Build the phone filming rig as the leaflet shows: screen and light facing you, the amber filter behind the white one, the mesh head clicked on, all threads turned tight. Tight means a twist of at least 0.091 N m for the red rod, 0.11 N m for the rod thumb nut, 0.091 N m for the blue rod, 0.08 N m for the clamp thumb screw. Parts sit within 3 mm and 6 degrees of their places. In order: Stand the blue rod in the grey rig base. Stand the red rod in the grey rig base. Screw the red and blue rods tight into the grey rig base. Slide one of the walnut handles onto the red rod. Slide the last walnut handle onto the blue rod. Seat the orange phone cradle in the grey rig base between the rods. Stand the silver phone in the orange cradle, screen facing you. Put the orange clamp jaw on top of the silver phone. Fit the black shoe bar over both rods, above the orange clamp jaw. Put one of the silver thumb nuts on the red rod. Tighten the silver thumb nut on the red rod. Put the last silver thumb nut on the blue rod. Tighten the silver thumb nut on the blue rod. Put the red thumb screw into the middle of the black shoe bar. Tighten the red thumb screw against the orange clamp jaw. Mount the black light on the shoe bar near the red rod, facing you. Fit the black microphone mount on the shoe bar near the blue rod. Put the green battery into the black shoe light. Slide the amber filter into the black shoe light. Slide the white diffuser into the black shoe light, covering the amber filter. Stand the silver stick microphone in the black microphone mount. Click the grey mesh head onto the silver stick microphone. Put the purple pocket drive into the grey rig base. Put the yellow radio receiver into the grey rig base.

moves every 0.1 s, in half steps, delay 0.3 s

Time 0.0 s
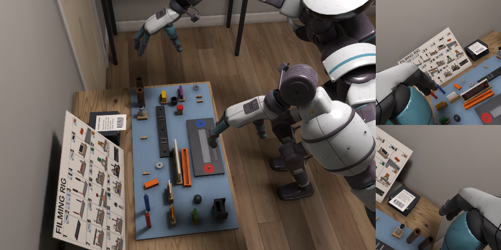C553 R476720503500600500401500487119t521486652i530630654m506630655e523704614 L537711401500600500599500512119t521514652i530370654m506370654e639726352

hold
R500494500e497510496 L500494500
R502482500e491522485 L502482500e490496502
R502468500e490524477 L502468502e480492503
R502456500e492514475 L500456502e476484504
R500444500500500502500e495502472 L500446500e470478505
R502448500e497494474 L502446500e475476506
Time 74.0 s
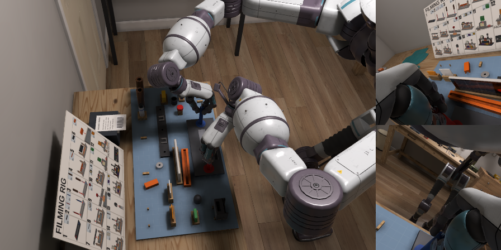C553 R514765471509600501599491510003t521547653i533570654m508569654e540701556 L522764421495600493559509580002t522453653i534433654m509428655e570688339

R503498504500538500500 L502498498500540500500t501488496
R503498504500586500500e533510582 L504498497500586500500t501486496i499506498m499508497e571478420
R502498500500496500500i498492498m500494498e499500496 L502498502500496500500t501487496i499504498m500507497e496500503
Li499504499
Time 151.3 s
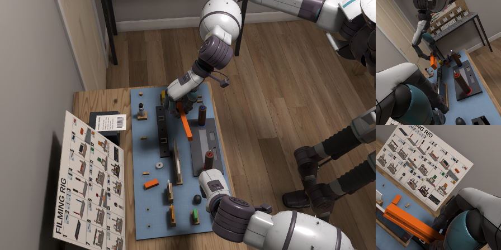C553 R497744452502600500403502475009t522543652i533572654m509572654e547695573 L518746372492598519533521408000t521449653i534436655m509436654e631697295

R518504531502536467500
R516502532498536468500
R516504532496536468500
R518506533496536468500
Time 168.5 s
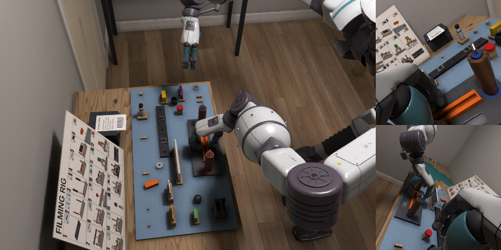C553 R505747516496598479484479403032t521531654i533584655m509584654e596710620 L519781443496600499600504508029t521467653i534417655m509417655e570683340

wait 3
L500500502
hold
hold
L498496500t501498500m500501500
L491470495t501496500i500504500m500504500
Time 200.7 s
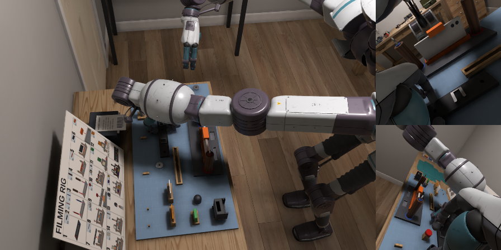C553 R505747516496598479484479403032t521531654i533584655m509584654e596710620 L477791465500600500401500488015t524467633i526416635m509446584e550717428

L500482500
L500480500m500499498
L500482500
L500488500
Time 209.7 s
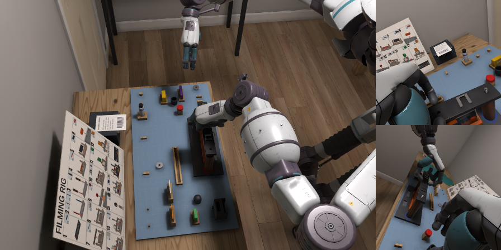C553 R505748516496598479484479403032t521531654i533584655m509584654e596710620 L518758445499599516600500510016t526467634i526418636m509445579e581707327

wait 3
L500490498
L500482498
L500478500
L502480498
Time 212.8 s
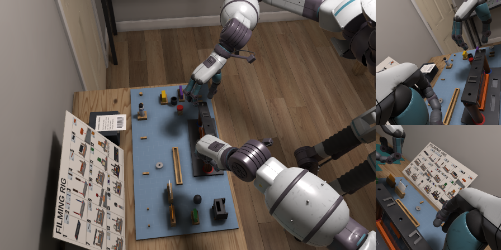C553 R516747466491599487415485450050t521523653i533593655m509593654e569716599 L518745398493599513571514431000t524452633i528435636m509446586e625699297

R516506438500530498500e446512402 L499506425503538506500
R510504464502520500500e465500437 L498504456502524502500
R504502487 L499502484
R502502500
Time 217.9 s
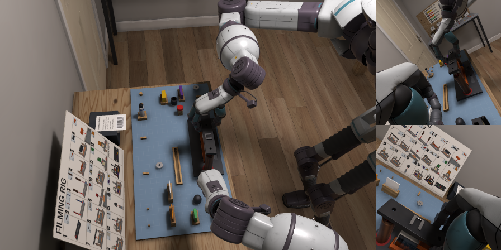C553 R519757445497600497401497490030t522533653i534583655m509583655e547724563 L517746373493598520533521408000t524452633i528435635m509446586e631705296

R502504498504500499500
hold
R500498500
hold
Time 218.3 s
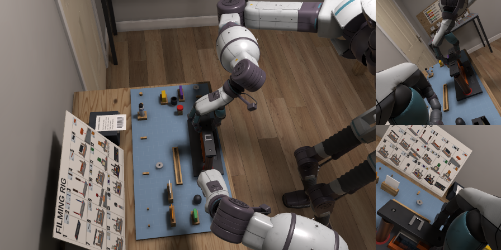C553 R519757445496600500401496490030t522532653i533583655m508583654e546724562 L517746373493598520533521408000t524452633i528435635m509446586e631705296

hold
R500500500
R500504500
R500508500
R500508500498500500500
R500508500
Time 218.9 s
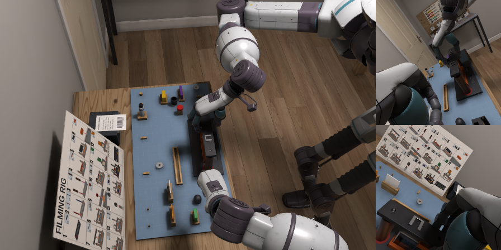C553 R519758445497600501401497490030t521532653i533583655m508583654e546724561 L517746373493598520533521408000t524452633i528435635m509446586e631705296

R500506500
R500506500
R500506500498500500500
R500506502
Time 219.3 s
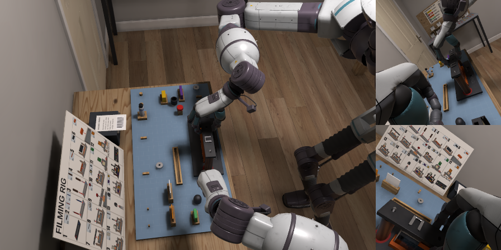C553 R519760445497600500401497490030t521532653i533583655m508583654e546725562 L517746373493598520533521408000t524452633i528435635m509446586e631705296

R500504502
hold
hold
Rt501513497i499493498m500494498 L482514524498498498500t500500499i500500499
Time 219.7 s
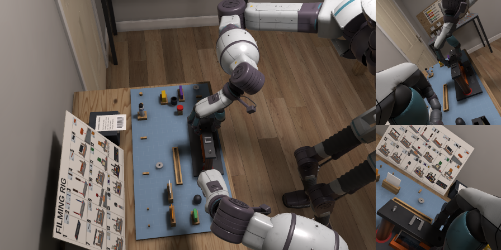C553 R519761445496600499401496490030t521532653i533583655m508583654e547726563 L517746373493598520533521408000t524452633i528435635m509446586e631705296

R500502500t500501500i500499500m500499500 L460528548494496499500t500508501i499490501m500500503
R500500500t500499500i500501500m500501500 L441540569491496497500t500516501i498482500m500501504
L433542579491496497500t500518501i497478500m500502505e417508535
Rt500499500i500501500m500501500 L431544583491494497500t500514501m500500505e410506542
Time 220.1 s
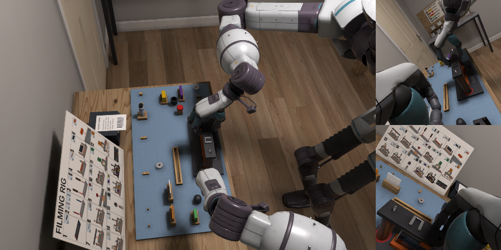C553 R519761445496600499401496490031t521532653i533583655m509583654e547726563 L515748376493598519534520408000t524452633i528435635m509446586e629705297

R500494502500498500500i500501500 L431544583489494498500t500508501i499492500e407504549
R499468506500496500500t500496500i500505500m500504500e497476509 L431546583489494498500t500503500
R497442517500492500500t500493500i500509500m500508500e500462522 L431546583491494497500t500501499
R489444551498474502500t500495500e530462576 L433546583491494497500
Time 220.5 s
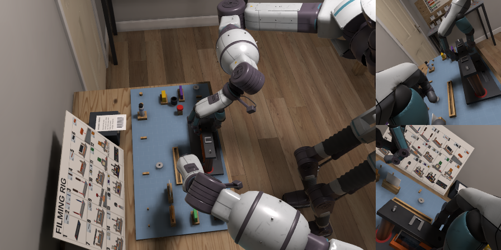C553 R519761445497600499401496490035t521530653i533585655m509585654e547726562 L501757392496599512538513408022t524471634i525412635m509447592e612707304

R483466588497454507500i500503500m500504500 L435548581491494497500
R478478616495442507500e605512656 L437552578490494500500
R478484626495438507500e624534651 L442560573492494499500
R477492624495438507500e628510640 L455556555494496499500
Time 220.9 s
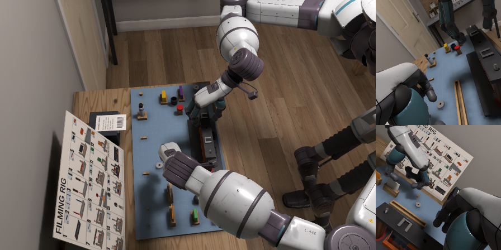C553 R517751451495600499403495476048t521524653i533593655m509592655e548720569 L487767408499600506541506409024t524473633i525411635m509446593e592709317

R476496618493440505500 L470548536496496501500
R477494610493444505500 L483528517
R480496603492448503500 L493512507498500502500
R479498599492450503500 L498502500
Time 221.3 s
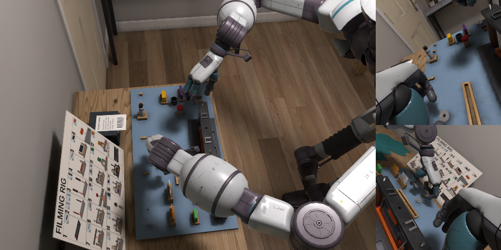C553 R512749479492599493427489433048t521524653i533593655m509593655e578720606 L476780423501600500545500411024t524473633i525411635m509446593e577714333

R477498598492450501500 L500502500500500500500
R475500598492450501500 L500502500
R477498589492454501500
R481500578494460501500
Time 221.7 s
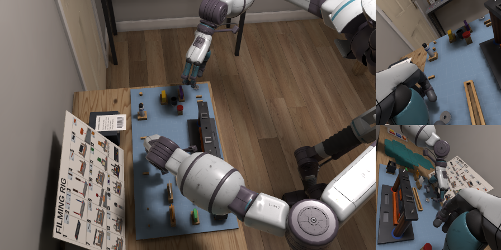C553 R509748497492599487453484413048t521524653i533593655m509593655e590716616 L475781423500600500545500411024t524473633i525411635m509446593e576714334

R489500553496472499500e500500500
R494502523
hold
hold
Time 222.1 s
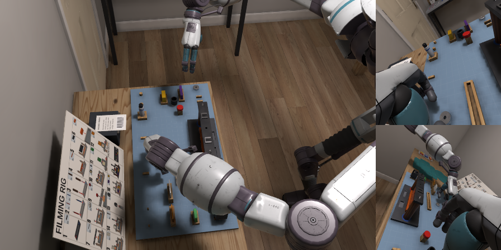C553 R505747515495598479482479404048t521524653i533593655m509593655e596716619 L475781424500600500545500411024t524473633i525411635m509446593e576714334

R500500500
hold
hold
R500502502
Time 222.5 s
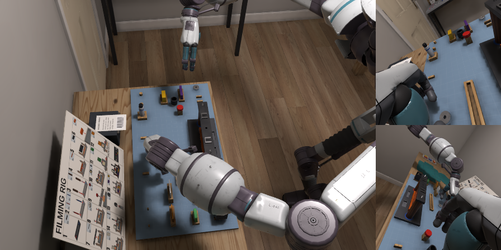C553 R504747516497598479485479404048t521524653i533593655m509593655e596716619 L475781423500600500545500411024t524473633i525411635m509446593e576714334

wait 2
L500502500i500501500
L500518500t500499500
L502536500t500496499i500504499m500500498
L502546500t500499500i500501500m500499500
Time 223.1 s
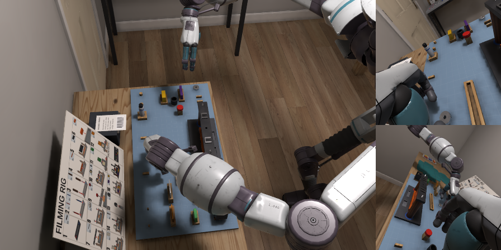C553 R504747516497598479485479404048t521524653i533593655m509593655e596716619 L475781423500600500545500411024t524473633i525411635m509446593e576714334

R498500500 L500540500t500497499i500503499m500500499
L498524500t500501500i500499500m500500501e498504502
Le498496500
Lt500501501
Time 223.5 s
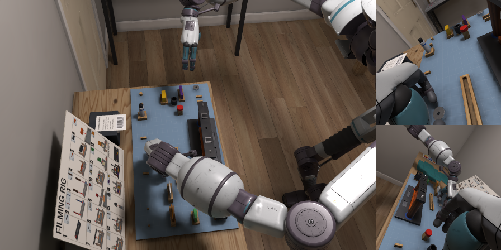C553 R504747516497598479484479404048t521524653i533593655m509593655e596716619 L475788423500600500545500411021t524471633i525413635m509446592e576718334

hold
hold
L500502500
L500504500
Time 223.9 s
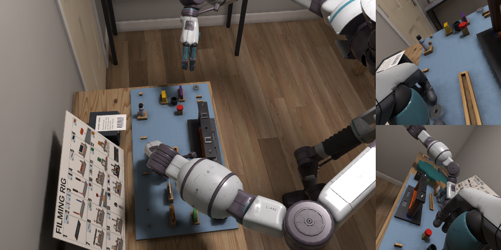C553 R504747517497598479485479404048t521524653i533593655m509593655e596716619 L475790423500600500545500411022t524471633i525412635m509446593e576718335

L500506500
L500506500t500498500i500501501
Lt500495500i500504501
hold
Li501505500
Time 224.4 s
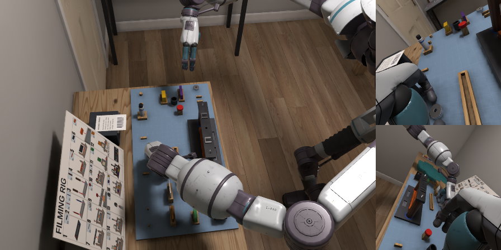C553 R504747517497598479485479404048t521524653i533593655m509593655e596716619 L475791423500600500545500411021t524471634i525413634m509446593e576719335

L502504498i501505500
Lt500499500i501505500
Lt500498499i500505500
Lt500498499i500505500
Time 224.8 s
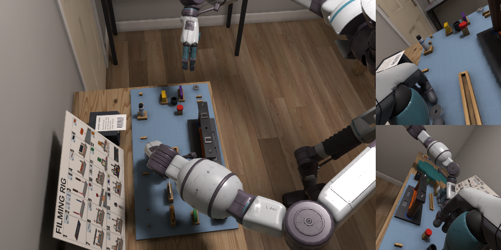C553 R504747517497598479484479404048t521524653i533593655m509593655e596716619 L475791424500600500545500411016t524467634i525415635m509446593e576719335

Lt500497500i500505500
Lt500501500i500501500
Lt500499499i500502499m500500498
Lt500498498i500503498m500501496
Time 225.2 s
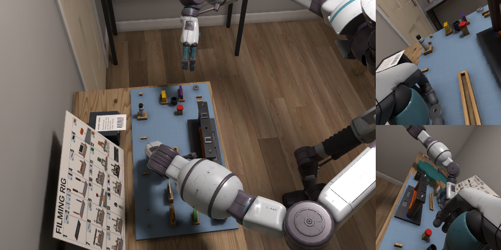C553 R504747517497598479485479404048t521524653i533593655m509593655e596716619 L475791424500600500545500411011t524465633i526420635m509446593e576719335

hold
Lt500496499i500504499m500500496
Lm500500496
Lm500500496
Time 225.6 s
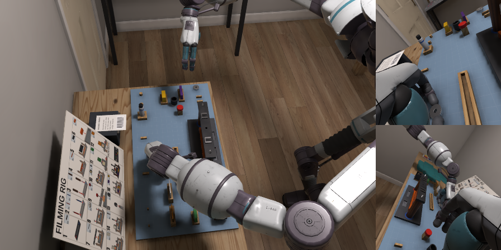C553 R504747517497598479485479404048t521524653i533593655m509593655e596716619 L475791424500600500545500411010t524464633i526422635m509446591e576719335

Lm500500496
L500498500i501504499m500500496
L500492500
L500482500t501496499m500500497
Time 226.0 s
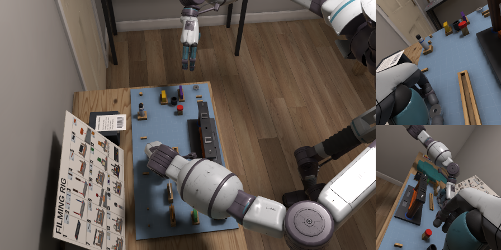C553 R504747517497598479485479404048t521524653i533593655m509593655e596716619 L475791423500600500545500411009t524464633i526422635m509446586e576719335

L500474500
L506466499500498500500i500504499m500499498
L532450498500492500500
L562430495500482500500m500498498e541448444
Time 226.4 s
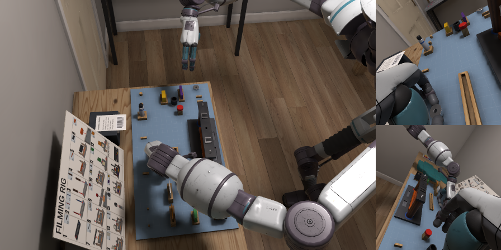C553 R504747516497598479485479404048t521524653i533593655m509593655e596716619 L475789423500600500545500411009t524464633i527422635m509446582e576718335

L582418492500476500500e557438431
L590412492500476500500e558440437
L592412494500476500500e563448440
L592416494502474498500e562450446
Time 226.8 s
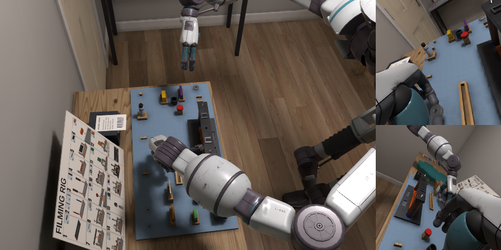C553 R504748517497598479484479404048t521524653i533593655m509593655e596716619 L482779423500600500551500414010t525464633i526422635m509445579e580712328

L600430492502472498500e564458450
L602448490500472498500e565470454
L586478491500478498500e551486467
L560504495500484498500
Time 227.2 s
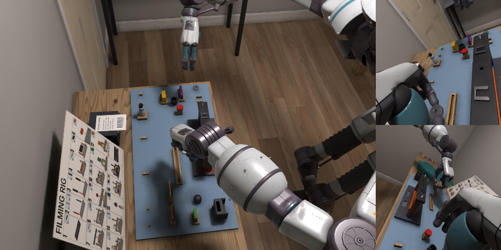C553 R504747517497598479485479404048t521524653i533593655m509593655e596716619 L501761421499600500566501425010t525464633i526422635m509444578e593700315

L530514499
L506504499500498498500
L498502500
hold
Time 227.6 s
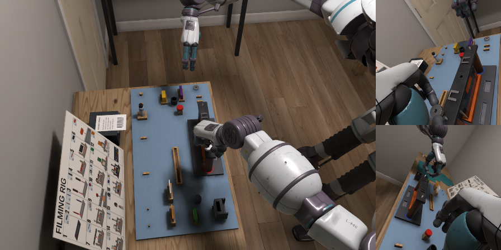C553 R505747516497598479485479404048t521524653i533593655m509593655e596716619 L519755419499600500578501437010t525464633i526422635m509444578e605697307

hold
L500504500502500498500
L500508500
L500512500502500498500
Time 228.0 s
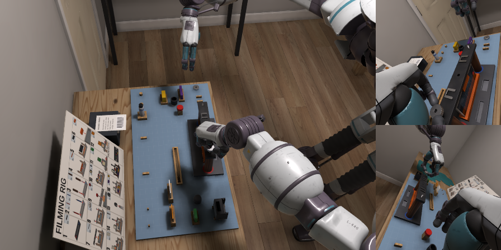C553 R504747517497598479484479404048t521524653i533593655m509593655e596716619 L520756419500600500578500438010t525464633i526422635m509444578e605697307

L500510500
L500510500
L500510500
L500510500
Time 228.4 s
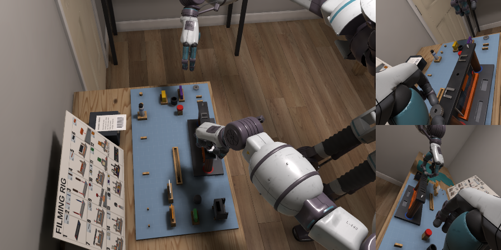C553 R504747516497598479485479404048t521524653i533593655m509593655e596716619 L520757419501600501578500438010t525464633i526422635m509444578e605697307

L500508500
L500506500
hold
hold
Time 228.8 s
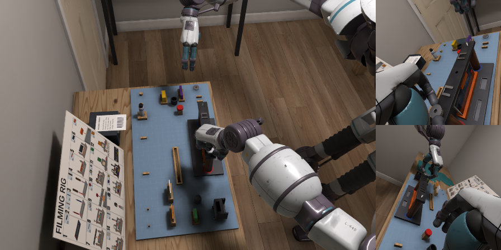C553 R504747517497598479485479404048t521524653i533593655m509593655e596716619 L520759419501600501578500438010t524464633i526422635m509444578e605698307

L500502502500528500500e496482503
L500502502500556500500
L500502502500568500500
L500504502502570500500
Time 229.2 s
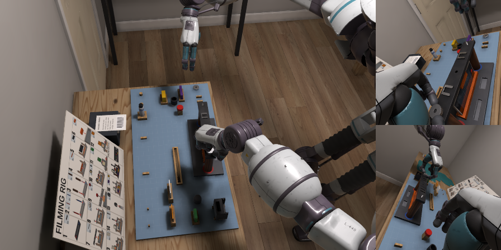C553 R504747517497598479485479404048t521524653i533593655m509593655e596716619 L520760419501600501577500436010t524464633i526422635m509444578e605699307

R500500500 L500502502502572500500
L500502502500576498500e458516528
L501502504500564498500t500498500i500502499
L500502502500534498500t500499500i500501500
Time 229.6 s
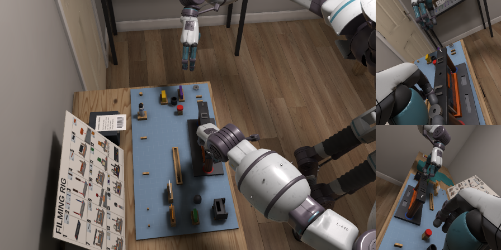C553 R504747516497598479484479404048t521524653i533593655m509593655e596716619 L520760420501600501538500407010t524464633i526422635m509444578e602698309

Lt500500499i500499500
Lt500501500i500499500
Li500499500
Lt500502500i500499500
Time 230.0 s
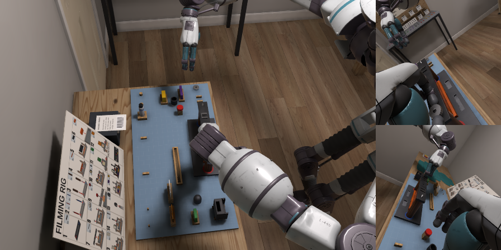C553 R504748517497598479485479404048t521524653i533593655m509593655e596716619 L520760420501600500503500400011t524464633i526422635m509444578e596702313

L500500502500500500500t500506502i499495500
Lt500507500i499493500m500501506
L500500500t500504500i499495500m500502509
Lt500500499m500501510
L500494500t500498500m500500507
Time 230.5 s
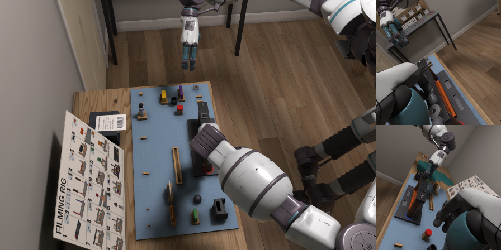C553 R504747517497598479484479404048t521524653i533593655m509593655e596716619 L520760420501600500503500400015t524467633i526420635m509444578e595702314

L500478500m500500505
L500468500m500500504
L500470500
L499482492494500499500
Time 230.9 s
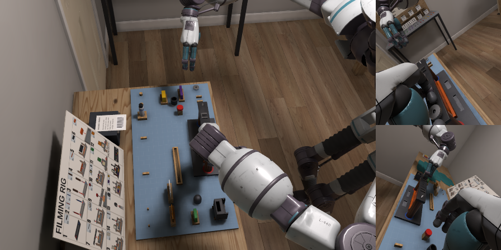C553 R504747516497598479485479404048t521524653i533593655m509593655e596716619 L520760420501600500503500400020t524470633i525415635m509446589e595702314

L494494477482502501500
L493504473478502502500e489470508
L495510485486500500500e493482505
L499508494
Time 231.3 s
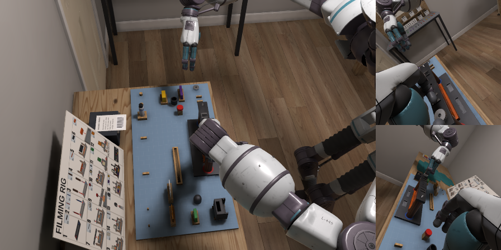C553 R504747517497598479485479404048t521524653i533593655m509593655e596716619 L520754419501600499503499400019t524470633i525415635m509446593e595699314

L500508498498500500500
hold
hold
hold
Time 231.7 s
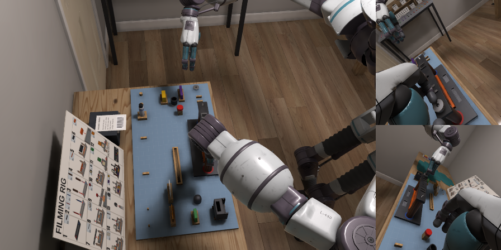C553 R504748517497598479484479404048t521524653i533593655m509593655e596716619 L519756415501599488502488401019t524469633i525415635m509446593e594696315

L506500499500496500500
L515504493500490500500
L520508486500486500500
L517510479500484500500
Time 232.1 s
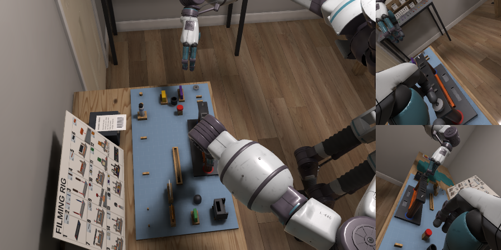C553 R504747517497598479484479404048t521524653i533593655m509593655e596716619 L519756415500599488502488401019t524469633i525415635m509446593e594696315

L508508474500482500500
L494506475500482500500
L481506483498484500500i500499501
L475506498498484498500
